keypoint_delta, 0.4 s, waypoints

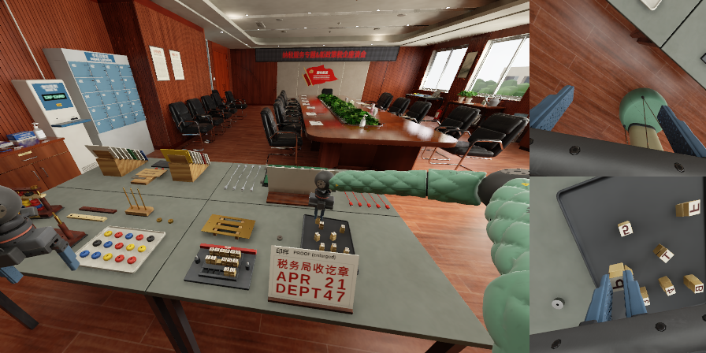R 268 614 702, 1 100 0, 95 -1 -31, 15. L -564 442 297, 0 100 0, 96 0 28, 110. Camera 735, 0 48 88, 100 0 0

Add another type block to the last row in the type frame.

R386499441513500487487501514 L499500500
